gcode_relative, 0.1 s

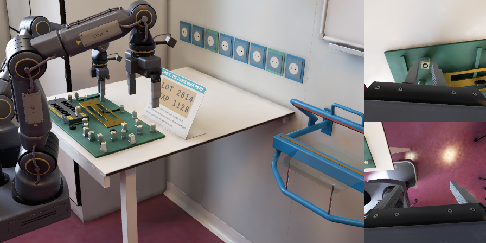R 294 -421 338, 0 0 -100, 0 -100 0, 110. L 559 353 56, 0 0 -100, -21 -98 0, 28. Base. Camera -364 -1476 818, 55 73 -41, 80 -60 1

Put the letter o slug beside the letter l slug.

T2 G91 G1 X0.2 Y-0.4 Z-4.4
